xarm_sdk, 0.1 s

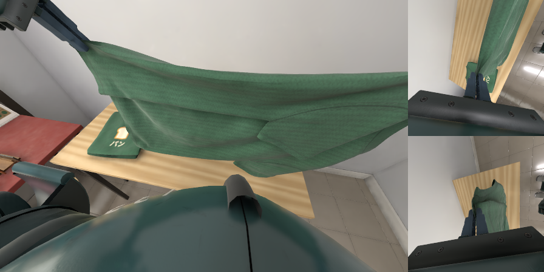R 356 -294 537, 52 0 -85, -85 -1 -52, 5. L 358 318 538, 51 -1 -86, -86 -2 -51, 4. Base. Head 12 50. Camera 105 16 623, 63 13 -77, 21 -98 0
right.set_servo_cartesian([356.5, -294.4, 537.3, -148.7, -0.4, -89.5])
right.set_gripper_position(35)
left.set_servo_cartesian([358.4, 317.7, 538.0, -149.4, -1.2, -89.5])
left.set_gripper_position(30)
base.move(0.0, 0.0, 0.0)
head.move(12.0, 50.0)

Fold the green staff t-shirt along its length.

right.set_servo_cartesian([354.5, -295.0, 539.7, -148.2, -0.3, -89.6])
right.set_gripper_position(45)
left.set_servo_cartesian([357.3, 318.4, 540.2, -148.7, -1.2, -89.5])
left.set_gripper_position(0)
base.move(0.2, 0.0, 0.0)
head.move(11.9, 49.8)
